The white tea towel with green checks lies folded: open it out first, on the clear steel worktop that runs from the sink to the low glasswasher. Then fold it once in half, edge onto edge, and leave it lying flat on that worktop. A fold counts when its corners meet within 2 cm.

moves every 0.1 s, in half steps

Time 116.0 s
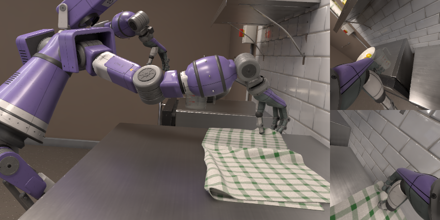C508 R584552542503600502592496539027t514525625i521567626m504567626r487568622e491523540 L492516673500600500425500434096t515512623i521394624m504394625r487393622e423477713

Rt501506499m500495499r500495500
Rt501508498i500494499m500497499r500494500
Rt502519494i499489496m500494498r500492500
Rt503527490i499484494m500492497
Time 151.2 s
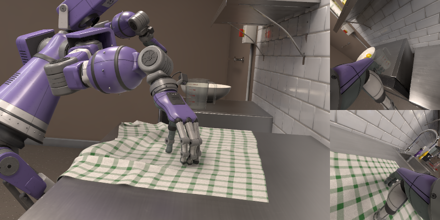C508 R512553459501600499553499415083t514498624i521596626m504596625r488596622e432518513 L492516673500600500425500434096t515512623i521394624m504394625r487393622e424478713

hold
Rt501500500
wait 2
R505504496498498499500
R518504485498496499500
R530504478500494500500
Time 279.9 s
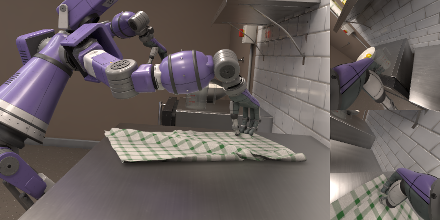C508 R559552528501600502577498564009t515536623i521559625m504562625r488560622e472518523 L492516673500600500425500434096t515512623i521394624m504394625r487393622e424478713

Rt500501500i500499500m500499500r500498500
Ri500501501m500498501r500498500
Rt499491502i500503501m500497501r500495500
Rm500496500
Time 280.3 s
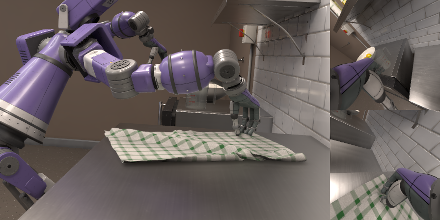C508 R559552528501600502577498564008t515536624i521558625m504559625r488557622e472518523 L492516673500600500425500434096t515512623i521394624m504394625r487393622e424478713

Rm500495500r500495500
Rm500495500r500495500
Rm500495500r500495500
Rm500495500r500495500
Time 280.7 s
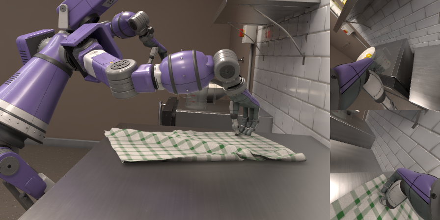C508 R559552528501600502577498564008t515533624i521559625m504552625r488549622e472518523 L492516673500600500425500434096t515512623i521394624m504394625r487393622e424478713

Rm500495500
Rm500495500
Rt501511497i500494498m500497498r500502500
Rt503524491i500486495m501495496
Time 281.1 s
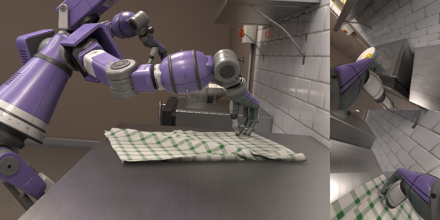C508 R559552528501600502577498564000t515537623i521556624m504548625r488548622e472518523 L492516673500600500425500434096t515512623i521394624m504394625r487393622e424478713

Rt504532485i499482492m501493494r500502500
Rt503526487i499487494
Rm500491495
Ri500487494m500490495r500499500
Rt503525488i500486494
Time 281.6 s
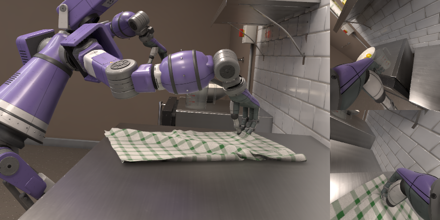C508 R559552528501600502577498564000t517546620i520553623m503548624r488549622e472518523 L492516673500600500425500434096t515512623i521394624m504394625r487393622e424478713

Rm502491496r500498500
Ri500484493
Ri500482493m502492497
Rt503519490
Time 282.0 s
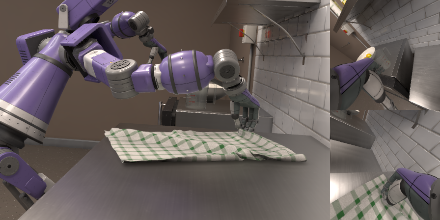C508 R559552528501600502577498564000t516549620i520555625m503545624r488547622e472518523 L492516673500600500425500434096t515512623i521394624m504394625r487393622e424478713

hold
Rt503520490i498482492m502493496
R500492500
R502482501t502520489i497481491
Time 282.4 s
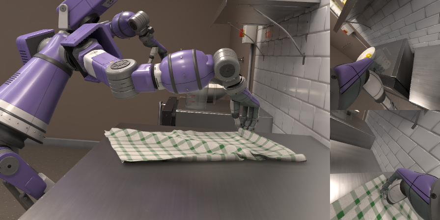C508 R559551528501600502577498564000t517550620i523555625m504542623r488547622e472518523 L492516673500600500425500434096t515512623i521394624m504394625r487393622e424478713

R505470503
R506462506
R504468505i495482492
R503484502
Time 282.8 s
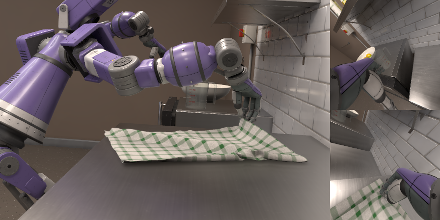C508 R560544529501600502577498564000t515553618i523552625m504540621r488547622e474516524 L492516673500600500425500434096t515512623i521394624m504394625r487393622e424478713

Rt504516491
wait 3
Rm500502499r500504500
hold
R495502497501498498500t503507496i497488494m500506501r500507500
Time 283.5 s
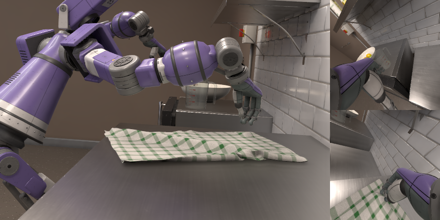C508 R561544529501600502577498564000t515555618i523553625m505540620r488550622e475515524 L492516673500600500425500434096t515512623i521394624m504394625r487393622e424478713

R489506491503496495500t501486503i500504500m498518505r499514501
R489510491504496493500t500472505i500517502m499528507r500517500
R494512494504496493500t499465505i501518501m498528507r500519500
R498510499502496497500i500515501r500512499
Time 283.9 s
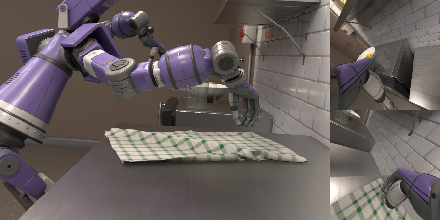C508 R559546527505600504575493566017t515533622i523567627m503563625r487568622e472518523 L492516673500600500425500434096t515512623i521394624m504394625r487393622e424478713

R500506500t499487501i499507500m500510501
hold
R500502500i499500499m501504500
hold
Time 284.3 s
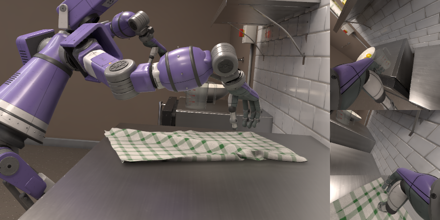C508 R559547527506600505574493567039t514519623i522574626m503573626r487574621e472519523 L492516673500600500425500434096t515512623i521394624m504394625r487393622e424478713

Rt501501501
hold
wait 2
R502508504
R506518509
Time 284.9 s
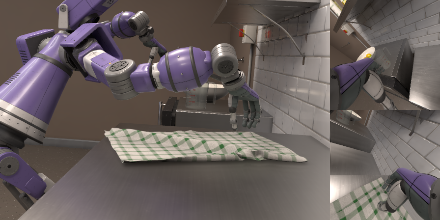C508 R559548528506600505574493567038t515520624i522573626m504573625r487574621e472519523 L492516673500600500425500434096t515512623i521394624m504394625r487393622e424478713

R508522510
R506522509
R503518507
R502510504
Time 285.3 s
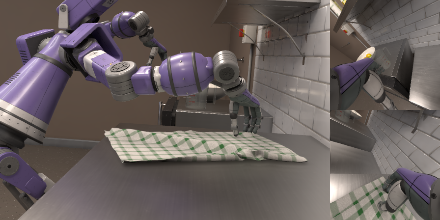C508 R560552529505600504574493567038t515520624i522573626m504573625r487574621e472520523 L492516673500600500425500434096t515512623i521394624m504394625r487393622e424478713

R502504501
R500504500
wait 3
Rt500504500i499495500m500496500r500496500
R501504498503500499500t500505500i499494500m500495500
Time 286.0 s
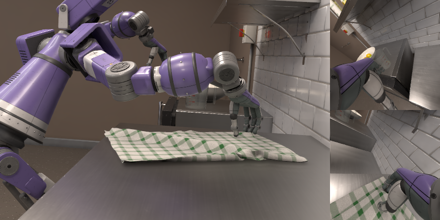C508 R561552530505600504574493567037t515520624i521572626m504572625r487573621e472520523 L492516673500600500425500434096t515512623i521394624m504394625r487393622e424478713

Rt500509500i500490500m500491500r500492500
Rt500511500i500494500m500495500r500490500
Rt500507500i500494500m500495500r500495500
R500504500i500496500m500496500r500495500
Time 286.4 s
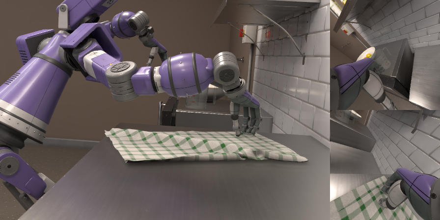C508 R561552530506600505574492567019t514530624i521563626m504565625r487563621e472520523 L492516673500600500425500434096t515512623i521394624m504394625r487393622e424478713

Rt501502499i500497499m500499499r500496500
Rt502515495i500490496m500496498r500493500
Rt503527490i499485494m500493497
R500504500t504530487i499483493m500491497
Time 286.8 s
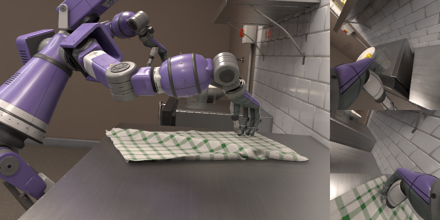C508 R561553530506600505574492567000t516543621i521553623m504559624r487557621e472520523 L492516673500600500425500434096t515512623i521394624m504394625r487393622e424478713

Rt503520491i499489496
Rt500487505i501506503m500504503
R500500500t500491505i501501502m500501503r500495500
Rt500494504i501499501
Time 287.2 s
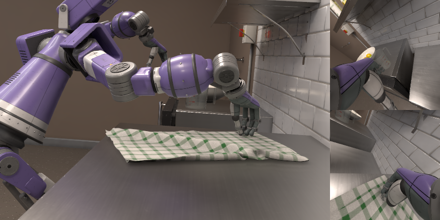C508 R561553530506600506574492567000t515543621i521555624m504557624r487556621e472520523 L492516673500600500425500434096t515512623i521394624m504394625r487393622e424478713

Rt500501502i500497501m500497501r500495500
Rt500503501i500496501m500496501r501495500
Rt500504500i500495500m500495500r501495500
Rt500506500i500493499m500494500
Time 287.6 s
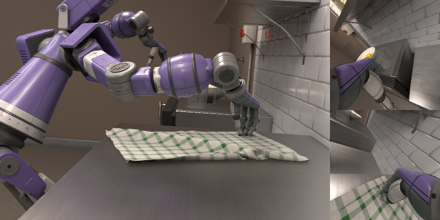C508 R561552530506600506574492567000t515541625i521552626m504553626r488549622e472520523 L492516673500600500425500434096t515512623i521394624m504394625r487393622e424478713

Rm500494499
Rt500507499i500497499m500496499
Rt502517493i498490496m501496497
Rt504531487i497482492m501492496
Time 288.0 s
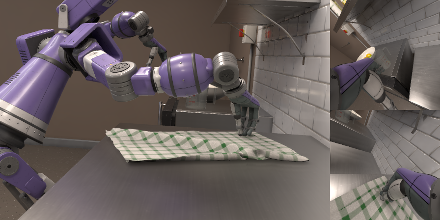C508 R561552530506600506574492567000t514542625i521550625m504549625r488547621e472520523 L492516673500600500425500434096t515512623i521394624m504394625r487393622e424478713

Rt505538481i497478489m501490495
hold
Rm501490495
hold
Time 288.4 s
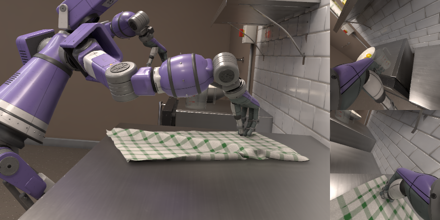C508 R561553530506600506574492567000t514546624i522549625m505549625r488547621e472520523 L492516673500600500425500434096t515512623i521394624m504394625r487393622e424478713

hold
hold
R502490501
R504478505t504534482i496478489r499501500
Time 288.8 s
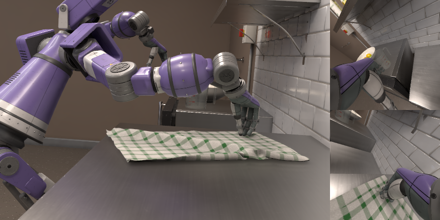C508 R561552530506600506574492567000t515545625i522550626m508549625r488547621e472520523 L492516673500600500425500434096t515512623i521394624m504394625r487393622e424478713

R516468517495500504500t502522490i498490496m497496497r499506501
R525466529493500508500t500497499i499504499m497509500r499514501
R519478523t500482500i499513500m498517501r500524502
R508492510i500516499m499518500r500517500
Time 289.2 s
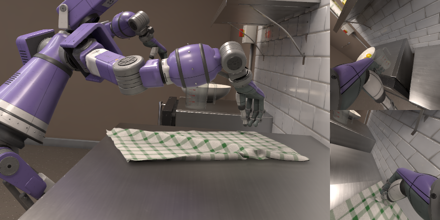C508 R564546534502600503574497567000t515542624i522555625m505556625r487560623e477515526 L492516673500600500425500434096t515512623i521394624m504394625r487393622e424478713

Rt500481500i499515500r501510499
Rm499507500
Rm500503500
Rt500498500
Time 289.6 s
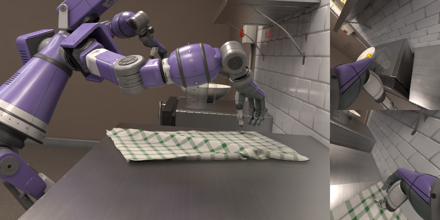C508 R565546534502600503574496567031t515524624i521570625m504570626r488570622e477515526 L492516673500600500425500434096t515512623i521394624m504394625r487393622e424478713

Rt500502500i500499500m500499500r500499500
R508506507500498500500t500502500m500499500r500496500
R518514516499496502500t501511498i500494499m500497499
R520522517t500502500i500497500m500497500
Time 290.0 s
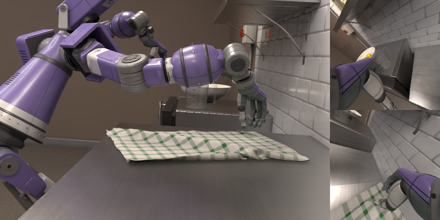C508 R566547536502600502573497568026t515527624i521568625m504568625r488567622e479514527 L492516673500600500425500434096t515512623i521394624m504394625r487393622e424478713

R509530508t501506499i500496499m500497499
R502526501t501513496i500492498m500495499
R498514499t500501500i500498500m500499500
R500506500t500505499i500496500m500498500r500494500
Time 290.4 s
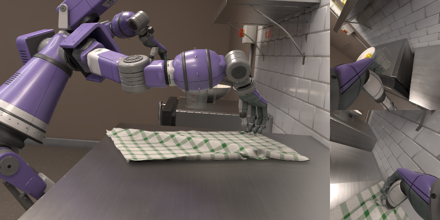C508 R567552537502600502573497568012t516536622i521561624m504564625r488566622e480514527 L492516673500600500425500434096t515512623i521394624m504394625r487393622e424478713

R500506500t499490503i500505502m500502501r499500500
R500504500i500504501r500501500
R500504500
R500504500
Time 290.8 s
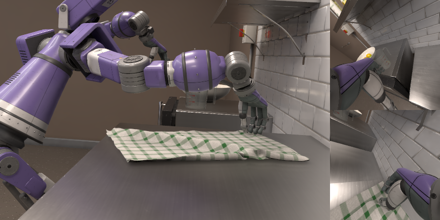C508 R568553537502600502573497568020t515530624i521565626m504566625r488566622e480514527 L492516673500600500425500434096t515512623i521394624m504394625r487393622e424478713

Rt500496501
Rt500496501
Rt500495501
hold
Rt500495501
R498506499497500501500
Rt500495501
hold
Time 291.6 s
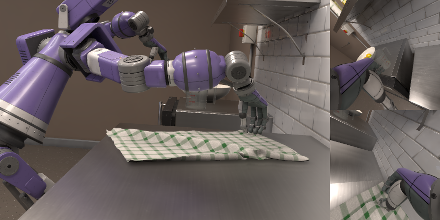C508 R568553537502600501573498569022t515529624i521566626m504566625r488566622e480514527 L492516673500600500425500434096t515512623i521394624m504394625r487393622e424478713

R499504497
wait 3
R498506499499500502500
R500506500498500503500
hold
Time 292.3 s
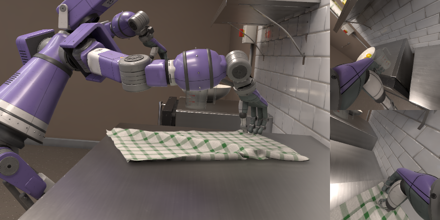C508 R568553537501600500573499569023t515527624i521566626m504566625r488566622e480514527 L492516673500600500425500434096t515512623i521394624m504394625r487393622e424478713

R499504497
hold
Rt501497500
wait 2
Rt500498501
Rt500499501
R500504500499500502500
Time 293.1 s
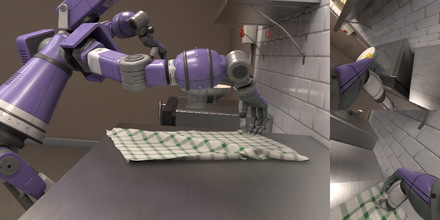C508 R568553537500600500573500569024t515526624i521565626m504566625r488566622e480514527 L492516673500600500425500434096t515512623i521394624m504394625r487393622e424478713

R500506500
hold
R499506497t501500500
hold
Rt501500500
hold
Rt501501500
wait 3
Rt500501499
hold
Rt500501499
Rt500501500i501501499
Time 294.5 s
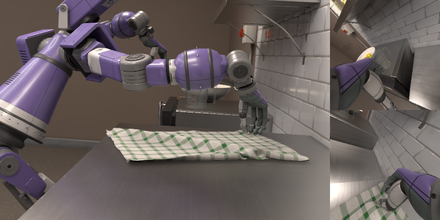C508 R568553537500600500573501569023t515528624i521566625m504566625r488566622e481513528 L492516673500600500425500434096t515512623i521394624m504394625r487393622e424478713

R499504497
Rt500499501
Rt500502500i499498500m500499500r500495500
Rt500506498i499495499m500498499
Rt501509497i499493499m500497499r500495500
R500506500t501507498i500496499
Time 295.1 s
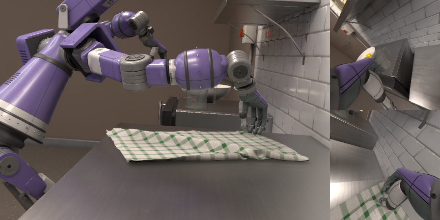C508 R568553537499600499573501569015t515533623i521562624m504564624r488561622e481513528 L492516673500600500425500434096t515512623i521394624m504394625r487393622e424478713

Rt500502500i500499500
Rt500498501i500501501r500499500
Rt499497501i500502501m500500501
Rt499496501r500498500
hold
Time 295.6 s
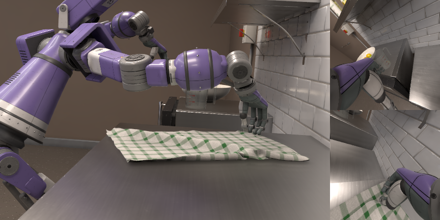C508 R568553537500600500573501569012t516534622i521561624m504562624r488559622e481513528 L492516673500600500425500434096t515512623i521394624m504394625r487393622e424478713

hold
R499504497t500497502
R496504495t500496502i500503501m500502501r500504500
R494504494t500493501i500506501m500505501r500509500
R492504493t500489501i500509501m500508501
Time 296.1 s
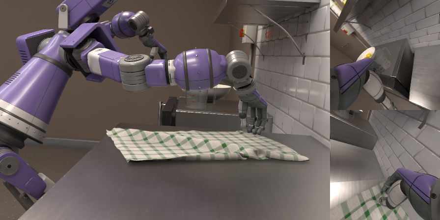C508 R567553536500600500573501569016t515532624i521564625m504564625r488562622e480514527 L492516673500600500425500434096t515512623i521394624m504394625r487393622e424478713

R492504493t500492501i500505500m500504500r500507500
R494504494t500488501i500509500m500509500r500509500
R494506494t499492501i500505500m500505500r500505500
R494506494t500486500i500509500m500511500r500508500
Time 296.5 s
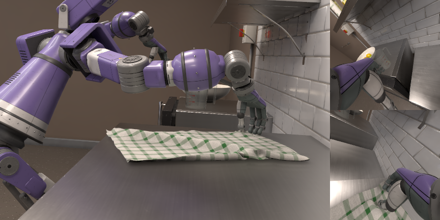C508 R566553535500600500573501569033t515524624i521573625m504573625r488573622e479515527 L492516673500600500425500434096t515512623i521394624m504394625r487393622e424478713

R495504492t500485500i500508500m500509500
Rt500485500i501507500m500509500
Rt500490500i501505500
R498504499t500496500m500505500
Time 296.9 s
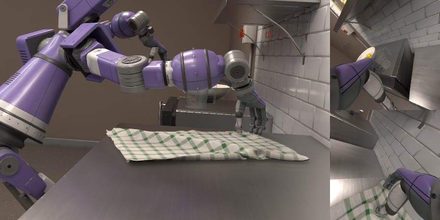C508 R565553535500600499573501569056t515510624i521580625m504581625r488577622e479515527 L492516673500600500425500434096t515512623i521394624m504394625r487393622e424478713

Rt500510500i500497500m500499500r500497500
Rt501523498i499490500m500494500
Rt502533494i499483498m500490499
Rt503533490i499482496m500490498r500498500
